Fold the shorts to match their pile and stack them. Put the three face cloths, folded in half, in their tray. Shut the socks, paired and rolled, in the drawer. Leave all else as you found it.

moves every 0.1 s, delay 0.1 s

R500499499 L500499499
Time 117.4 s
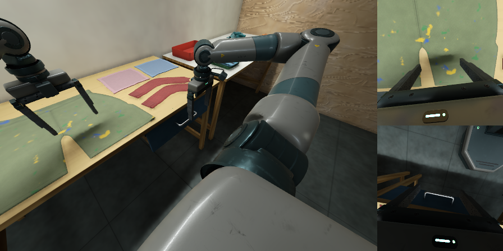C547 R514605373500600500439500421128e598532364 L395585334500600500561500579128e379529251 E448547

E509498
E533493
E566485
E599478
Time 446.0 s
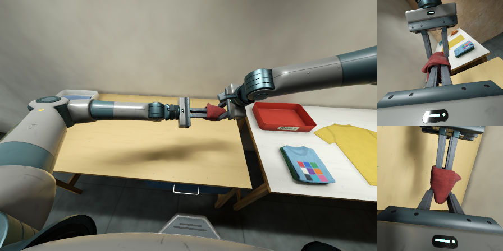C548 R535607363477586545495453588038e627521308 L532601360597517515505548412007e385574329 E505548

R500500498500500500497
hold
R499500498500500500497 L500498500
hold
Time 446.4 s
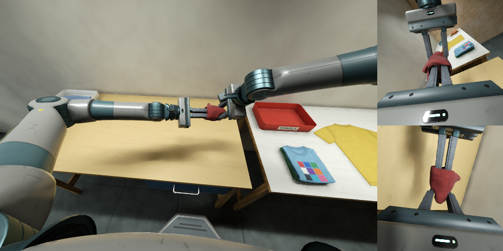C548 R535607363478586545495453588035e627521308 L532601360597517515505548412007e385573329 E505548

R499499498500500500497
hold
R499499497500499500497
hold
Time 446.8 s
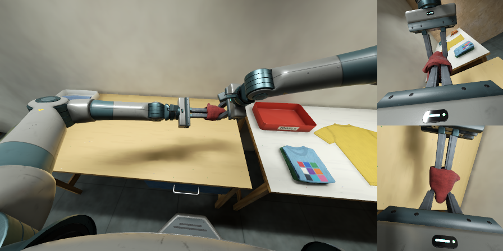C548 R535607363478586545495452588033e627521308 L532601360597517515505548412007e385573329 E505548

R499500497
R499500497500500500497
hold
R499500497500500500497
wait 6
L500499499500500500500
hold
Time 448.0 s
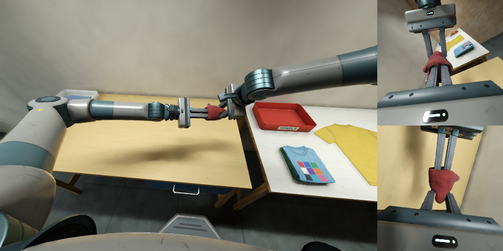C548 R535607364478586546495452588030e627521308 L532601359597517514504548412008e385573329 E505548

R499500497500499500497 L500499499
hold
hold
R499500497500500500497
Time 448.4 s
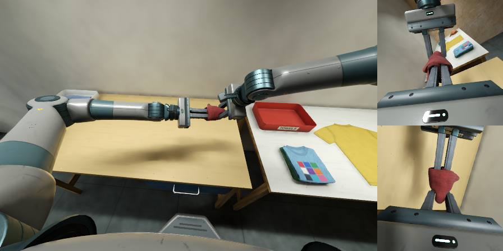C548 R535607363477586546495452588028e627522308 L532602359597518514504547412008e385573329 E505548

L500499499500500500500
hold
hold
hold
L500499500500500500510
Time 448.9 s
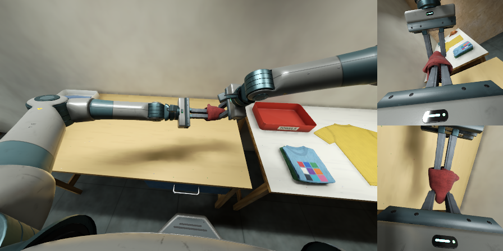C548 R535607363478586546495452588028e627522308 L532602359597518513504547412008e385572329 E505548

L500499500500500500507
hold
hold
hold
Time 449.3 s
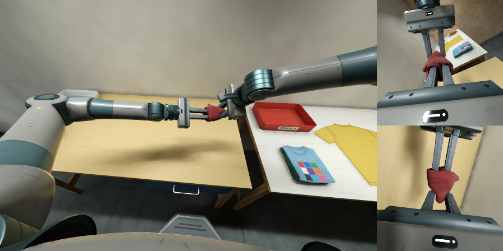C548 R535607363478586546495452588028e627522308 L532602358598518513503547412013e385571330 E505548

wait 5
R501500497
R503501497
R505501497
R506502497500499500497
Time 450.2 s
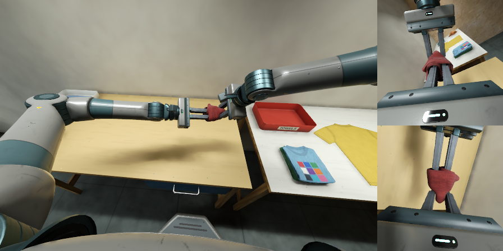C548 R536607363478586546495452588027e628522307 L532602359598518513503547412014e386571330 E505548

R507502498
R507502498500500500497 L500498500
R507502498
R507501498500500499497
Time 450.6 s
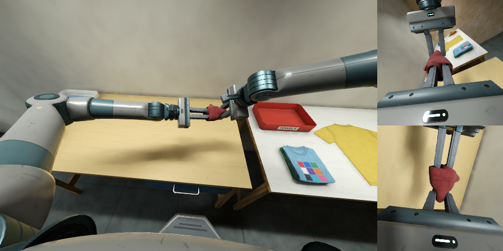C548 R538607363477586546495452588023e630523306 L532602359597518513503547412014e385571330 E505548

R507501499
R506501499500499499497
hold
R502500499500500500497
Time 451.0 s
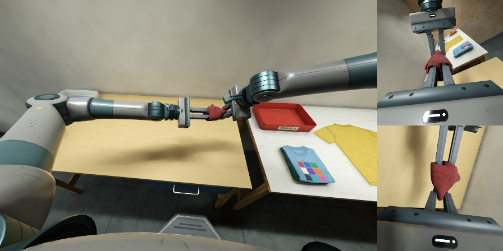C548 R540608363478586545494452588018e631523305 L532602359597518513503547412014e386571330 E505548

hold
R501499499500500500497
hold
R500499498500500500497
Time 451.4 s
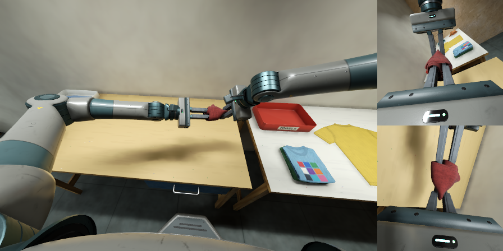C548 R540608363478586545494452588015e631523305 L532602359597518513503547412014e386571330 E505548

hold
R500500498
hold
hold
hold
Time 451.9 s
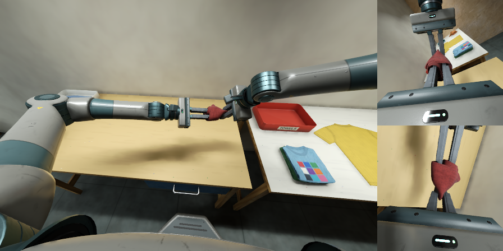C548 R540608363477586545494452588014e631523305 L532602359597518513503547412014e386571330 E505548

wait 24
R500499499500500500493
R500499499500500500493
R500499499500500500495
R500499498500500500495
R500499498500500500495
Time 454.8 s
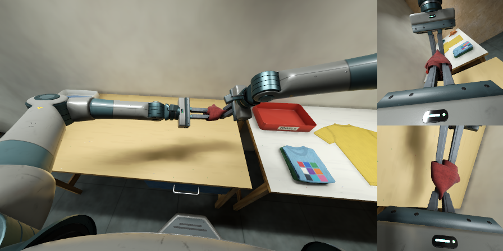C548 R540608363477586545494452588011e631523305 L532602359597518513503547412014e386571330 E505548

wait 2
L499499499501499500496
hold
L500499499
hold
